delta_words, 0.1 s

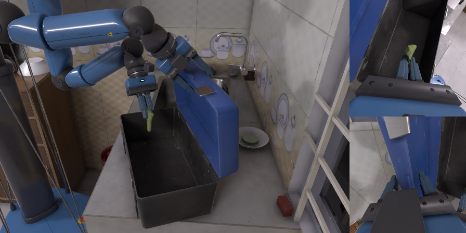R 66 301 683, 67 72 19, -69 70 -19, 58. L -88 456 760, 24 81 -54, -92 1 -40, 8. Camera 616, 0 52 85, 100 0 0

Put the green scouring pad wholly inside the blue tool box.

R down 1 tipaway 0 close 1 L right 12 down 42 near 28 tipaway 0 close 2
